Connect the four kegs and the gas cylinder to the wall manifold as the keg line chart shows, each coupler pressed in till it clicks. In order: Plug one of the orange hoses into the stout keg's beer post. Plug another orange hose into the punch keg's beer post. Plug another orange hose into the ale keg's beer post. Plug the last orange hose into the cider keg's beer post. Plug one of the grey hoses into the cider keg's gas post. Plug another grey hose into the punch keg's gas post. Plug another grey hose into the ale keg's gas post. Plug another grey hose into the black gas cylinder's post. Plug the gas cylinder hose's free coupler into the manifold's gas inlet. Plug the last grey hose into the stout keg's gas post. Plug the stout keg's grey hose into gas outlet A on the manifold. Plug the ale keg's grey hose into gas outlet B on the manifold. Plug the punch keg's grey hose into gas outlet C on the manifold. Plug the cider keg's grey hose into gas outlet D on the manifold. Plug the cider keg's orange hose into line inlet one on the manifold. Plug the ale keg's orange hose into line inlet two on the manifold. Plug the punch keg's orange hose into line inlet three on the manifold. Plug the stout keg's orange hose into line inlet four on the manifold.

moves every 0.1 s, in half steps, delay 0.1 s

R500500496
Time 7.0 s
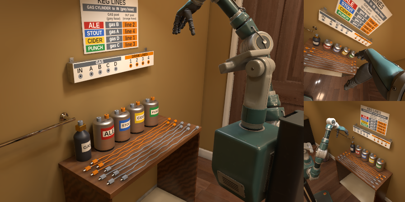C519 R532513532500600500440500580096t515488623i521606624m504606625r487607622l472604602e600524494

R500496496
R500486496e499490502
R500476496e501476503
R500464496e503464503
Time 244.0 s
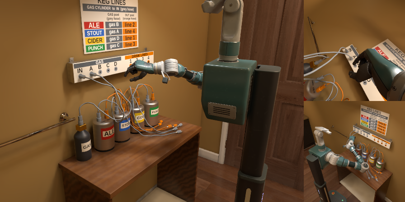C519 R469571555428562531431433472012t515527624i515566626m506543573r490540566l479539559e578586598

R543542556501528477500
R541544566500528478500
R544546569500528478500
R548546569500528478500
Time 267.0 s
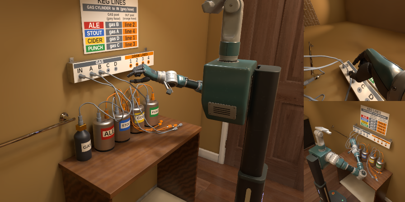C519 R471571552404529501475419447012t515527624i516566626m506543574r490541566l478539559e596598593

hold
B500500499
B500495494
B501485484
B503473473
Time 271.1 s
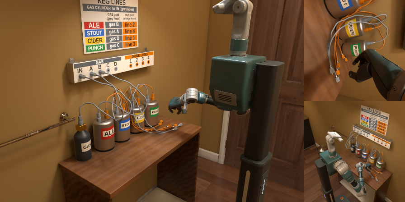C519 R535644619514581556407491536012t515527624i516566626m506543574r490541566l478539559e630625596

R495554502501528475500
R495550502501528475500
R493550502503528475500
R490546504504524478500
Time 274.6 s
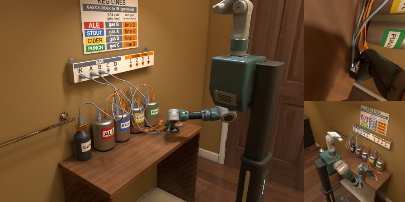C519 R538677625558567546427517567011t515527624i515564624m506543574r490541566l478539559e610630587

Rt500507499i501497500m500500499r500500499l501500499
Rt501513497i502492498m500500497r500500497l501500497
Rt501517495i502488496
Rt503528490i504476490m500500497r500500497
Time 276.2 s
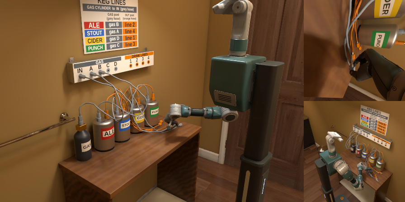C519 R536666623551570550423510564006t514532624i516560624m507545562r490542555l478542550e612630588

R488452482512488530500e535496510
R487450480511488532500
R486450481508486533500t503522493i503481493m500500501l500499501
R487448480508486533500t502519494i503483494
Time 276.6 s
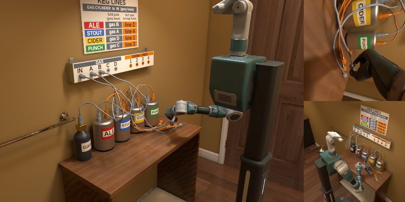C519 R533656620530575558419489557006t514532624i516561625m507546562r490543555l478542550e619630589

R487446480508486533500t503522493i504481493
R485446479508484533500t503520493i503483494
R483444478506484533500
R483442478506484533500t503522492i501481493e530490512
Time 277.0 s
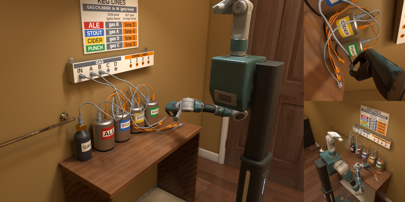C519 R529645617505576564418466547006t514532624i517561625m507546562r490543555l478542551e626629590

R483440478504484534500t503520493i502483494e527488513
R483440478504482534500t503522492i503481493e528488511
R481438477504482534500t503520493i503483494e524490510
R480436475504482534500t503522492i503481493
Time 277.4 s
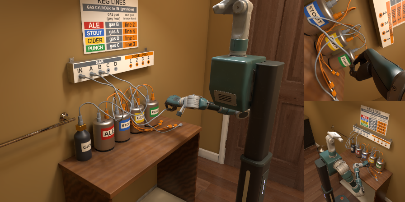C519 R524633613480573565424446536006t514532624i516561625m507546562r490543555l478542551e632627592

R478438474502480533500t503520493i503483494
R474440473500478532500
R469442470501476530500
R464444466502476529500
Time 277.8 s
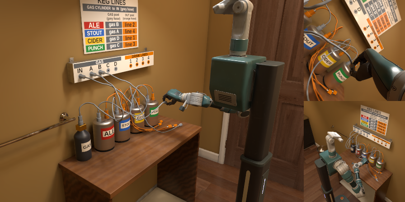C519 R518620607454565561434429525006t514532624i516561625m507546562r490543555l478542551e635626593

R462446466500476528500e494496510
R459448462500474528500e489496513
R457450462500472526500
R453450460502470522500
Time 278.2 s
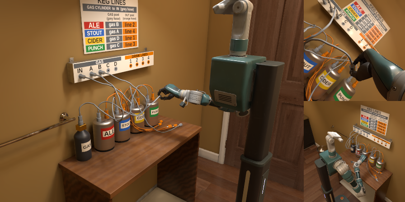C519 R509608600433553551445417514006t514532624i516561625m507546562r490543555l478542551e633625595

R452448459502470522500
R452448459503468520500t504522492i503481493
R452446457503468519500t505526489i504477490
R450444459506466517500t504522492i503481493
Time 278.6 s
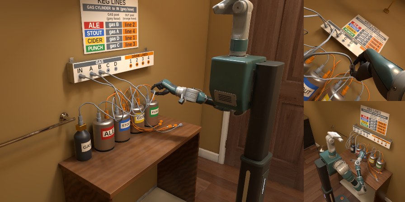C519 R499597592416541536456410502006t514532624i516561625m507546562r490543555l478542551e627625597

R448444458507466516500t504521492i503482493e450480528
R446442457508466512500t504522492i503481493
R444442456509466510500t505526489i504477490
R436442460512468509500t506530487i505474488
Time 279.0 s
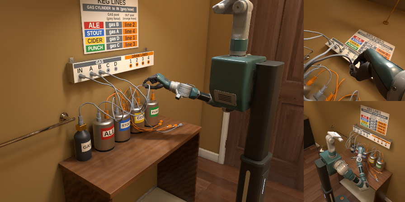C519 R487585583406531516467406488006t514532624i516561625m507546562r490543555l478542551e616621602

R430442464513468505500t506534484i506470485
R422446474514472501500t507537481i507467482
R417452482514476497500t507540478i508464479
R412460493516482493500
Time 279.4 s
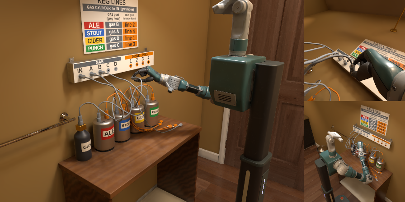C519 R472574576404528499474407473005t514533624i516560624m507546562r490543555l478542551e600611610

R412466504514486491500
R419474513512492492500t508539479
R427482521509496493500
R444490521507498494500
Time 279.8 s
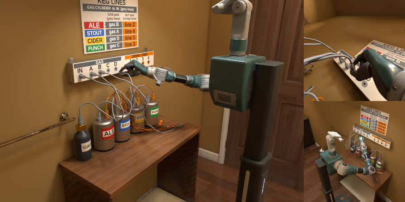C519 R455568577406533493472412462004t513533624i516560624m507546562r490543555l478542551e584594616

R460494521
R475498514
R484498507t508536482i507467483
R493500502t507532485i506471486
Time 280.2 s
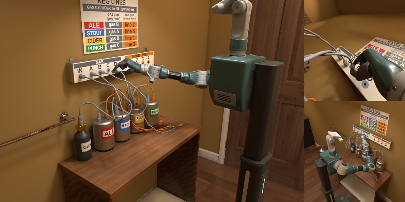C519 R447567581407535493470413460005t513533624i516560624m507546562r490543555l478542551e577588615

Rt506526489i504477490m500500499l501501500
Rt505519493i503484494
Rt504519493
Rm500500501
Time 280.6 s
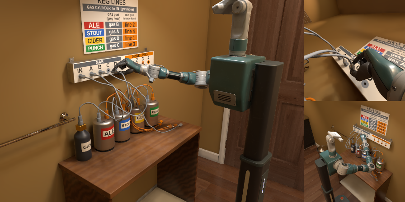C519 R446567582407535493470413460005t514533624i518561625m507546562r490543555l478542551e576588615

hold
hold
R500500494
hold
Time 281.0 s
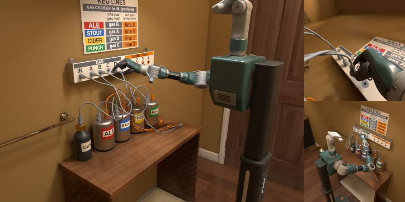C519 R446568582407535493470413460006t514532624i517561625m507546563r490543555l478542551e576588615

hold
hold
hold
hold
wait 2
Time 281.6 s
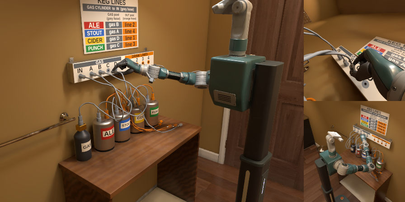C519 R446568581407535493470413460006t514532624i516561625m507546563r490543555l478542551e576588615

Rt506520493
hold
hold
hold
hold
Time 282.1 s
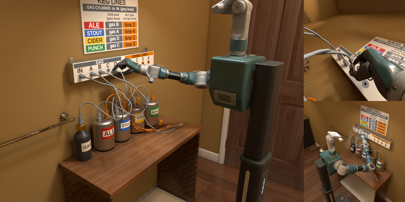C519 R446568581407535493470413460006t516532624i516560625m507546563r490543555l478542551e576588615

Rt502520493
hold
hold
hold
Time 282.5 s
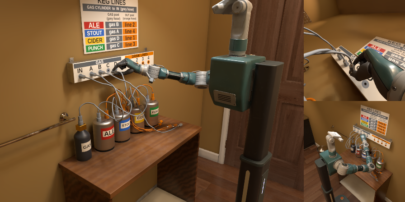C519 R446568581407535493470413460006t516532624i516560625m507546563r490543555l478542551e576588615

hold
hold
hold
hold
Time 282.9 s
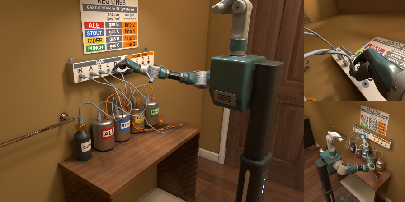C519 R446568581407535493470413460006t515532624i516560625m507546563r490543555l478542551e576588615

hold
hold
hold
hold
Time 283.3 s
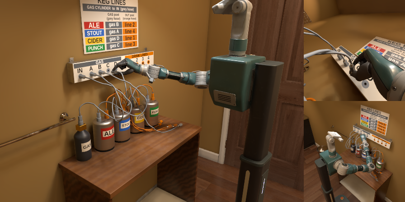C519 R446568581407535493470413460006t515532624i516560625m507546563r490543555l478542551e576588615

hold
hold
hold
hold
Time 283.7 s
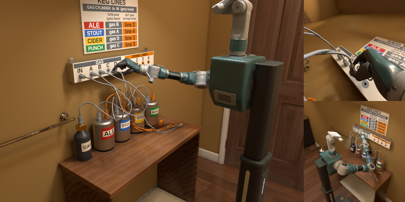C519 R446568581407535493470413460006t515532624i516560625m507546563r490543555l478542551e576588615

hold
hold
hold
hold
